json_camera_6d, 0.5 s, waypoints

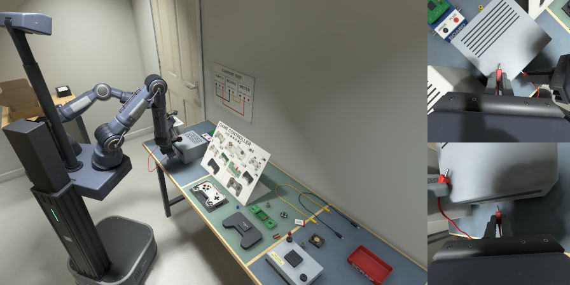R -268 74 1574, 6 39 92, 51 78 -36, 11. L -249 -42 1616, 42 81 41, -27 54 -79, 11. Base. Camera 980, -2 -83 -56
{"right": {"position": [-0.268, 0.074, 1.574], "rotation": [0.856, -0.492, 0.158, 0.513, 0.777, -0.364], "gripper": 0.011}, "left": {"position": [-0.249, -0.042, 1.616], "rotation": [0.865, -0.227, -0.448, -0.269, 0.544, -0.795], "gripper": 0.011}, "base": [0.000, 0.000, 0.000]}

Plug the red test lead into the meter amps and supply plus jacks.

{"right": {"position": [-0.260, 0.073, 1.580], "rotation": [0.851, -0.501, 0.159, 0.522, 0.772, -0.364], "gripper": 0.000}, "left": {"position": [-0.249, -0.039, 1.618], "rotation": [0.866, -0.224, -0.447, -0.269, 0.545, -0.794], "gripper": 0.000}, "base": [0.000, 0.000, 0.000]}
